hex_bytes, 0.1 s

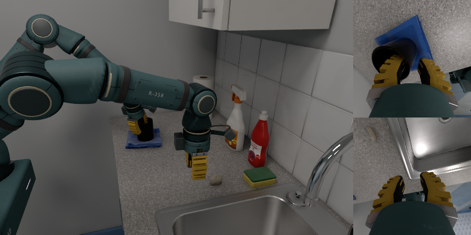R 53 393 549, 0 100 0, 18 0 -98, 35. L -155 472 953, 15 97 19, -42 24 -88, 28. Camera 561, 0 41 91, 100 -1 0

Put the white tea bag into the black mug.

8008008008008008009D5800800800800800800B3A
